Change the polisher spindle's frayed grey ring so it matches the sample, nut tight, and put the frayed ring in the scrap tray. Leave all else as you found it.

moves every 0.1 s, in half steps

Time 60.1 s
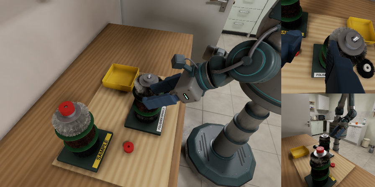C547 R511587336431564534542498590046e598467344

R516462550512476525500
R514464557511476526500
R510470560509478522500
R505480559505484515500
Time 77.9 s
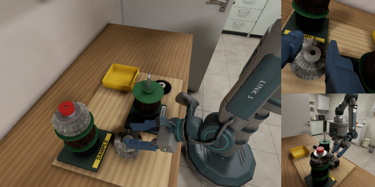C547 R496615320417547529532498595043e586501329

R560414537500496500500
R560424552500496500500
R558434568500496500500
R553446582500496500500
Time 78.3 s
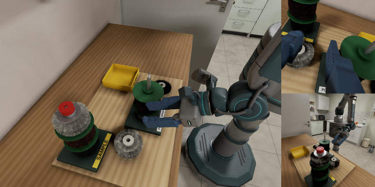C547 R507600328416547526528498596043e592480335

R547460593500496500500
R532476595502498499500
R511490590502498499500
R489504569
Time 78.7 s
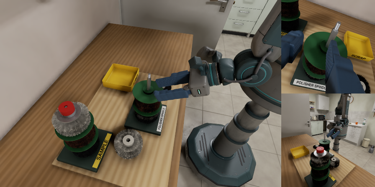C547 R515593349415547523525498597043e592471347

R467518543500500500500
R460528520
R467532508
R482524502
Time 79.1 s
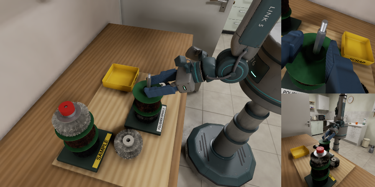C547 R508599355415547523525498597043e585477351

hold
R502498501
hold
hold
R502498501500500500485
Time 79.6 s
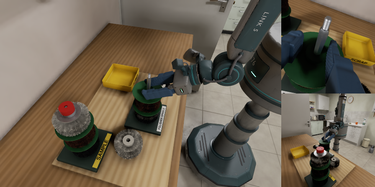C547 R507601355415547523525498597043e584478350

hold
hold
hold
hold
hold
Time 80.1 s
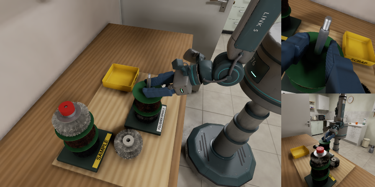C547 R507601354415547523525498597033e584478350

R502484501500500500493
R502460501500500500504
R502430501
R502406501
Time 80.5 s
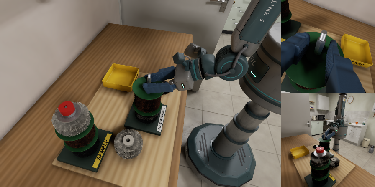C547 R507593354415547523525497597033e588472352

R502406501
R500426498
R489448480
R474462453
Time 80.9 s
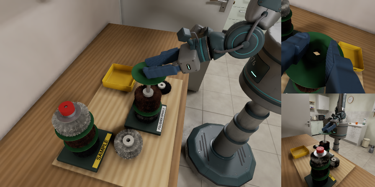C547 R506577353415547523525497597033e597461356

R464486428500502502500
R459514417499504502500
R463542419498504500500
R468564428498504501500
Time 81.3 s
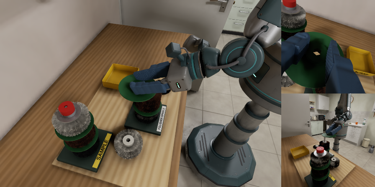C547 R498578338415547525527498596033e594469346

R475580440499504502500
R482590453501504502500
R488596460500504500500
R492600467
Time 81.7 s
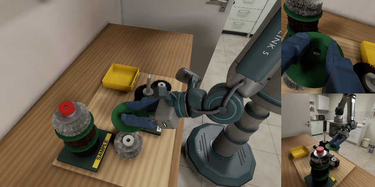C547 R492600324417547530532497595033e587489335

R493596473498502501500
R496588480
R499570490
R501548497
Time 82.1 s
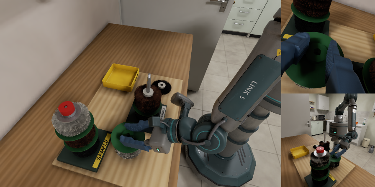C547 R490619319417546531533498594033e583507329

R503524501
R503508503
hold
hold
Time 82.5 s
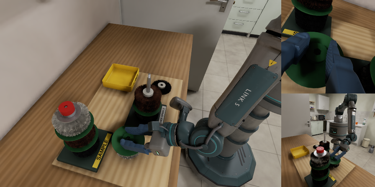C547 R490623319417547530533498594033e583510329

R501496502500500500510
hold
hold
hold
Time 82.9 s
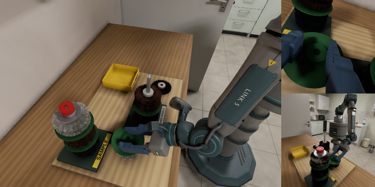C547 R490623319417547530533498594043e583510329

R507488502
R516472503
R530450509
R546436518500498500500
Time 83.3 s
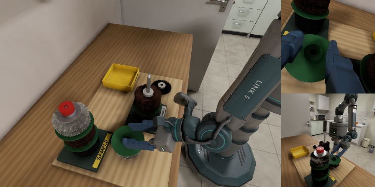C547 R493618320417547530533498594043e584504329

R556430530
R561432545500496500500
R563438559502494499500
R562446571502496499500
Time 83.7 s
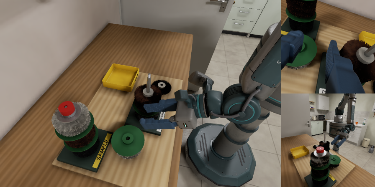C547 R507602330416547526528498596043e590486334

R555458582500496500500
R546468591500496500500
R530480589500496500500
R508492579
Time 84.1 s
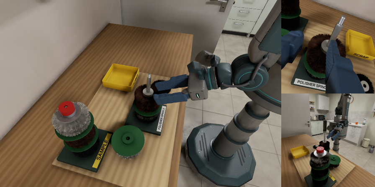C547 R515597348415547522525498597043e591474344

R486506559
R465518535502500500500
R461526516
R468528506
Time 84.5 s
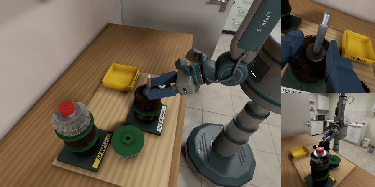C547 R508602355415547523524497597043e585478350

R484520502
R497508503
hold
hold
R502498501498500500485
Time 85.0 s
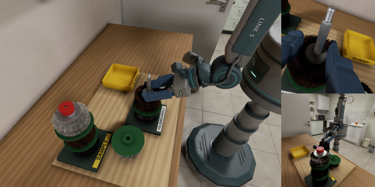C547 R507604355415547523525497597043e582481350

hold
hold
hold
hold
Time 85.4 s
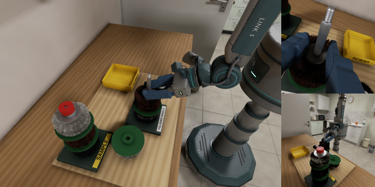C547 R506604355415547523525498597033e582481350

hold
R502484501500500500493
R502460501
R502430501500500500504
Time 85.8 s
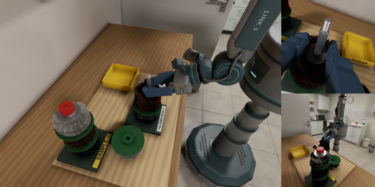C547 R506599355415547523525498597033e584478351

R502404501
R502396501
R502404501
R496426491
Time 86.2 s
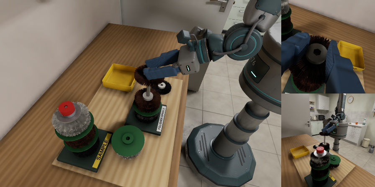C547 R507578354415547523524498597033e595462356

R488448474
R473474449500502502500
R461496423500504502500
R458524414
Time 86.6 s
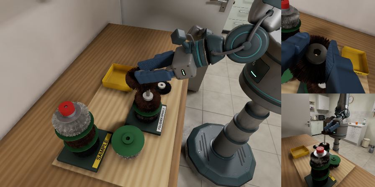C547 R501574344415547525526497596033e597462352

R462550419498504501500
R470572434498504501500
R478586444499504502500
R484592453499504502500
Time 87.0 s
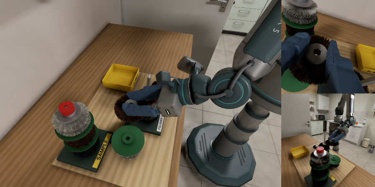C547 R493592327416547528531498595033e590479340

R487598458500504500500
R490596468
R494590475498500501500
R497572486498500501500
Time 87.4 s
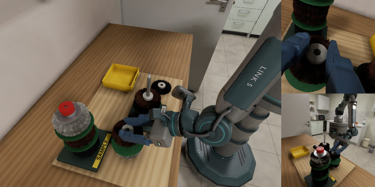C547 R490610320417547530533498594033e585499331

R501548496
R503526501
hold
hold
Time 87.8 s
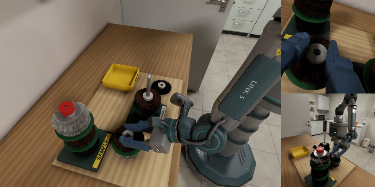C547 R490618319417547530533498594033e583506329

hold
R503498501500500500510
hold
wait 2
R503494503
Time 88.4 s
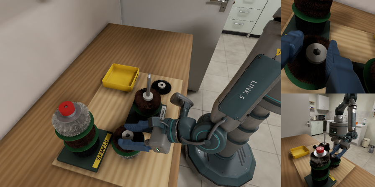C547 R490618319417547530533498594043e583506329

R509482503
R518466504
R534460514
R547460528500498500500
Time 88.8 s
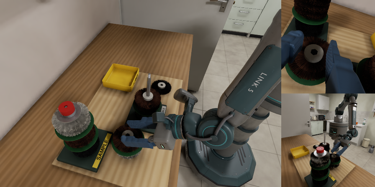C547 R494613320417547530533498595043e585499330

R558462548500496500500
R565464563500496500500
R566468571500496500500
R561472578500496500500
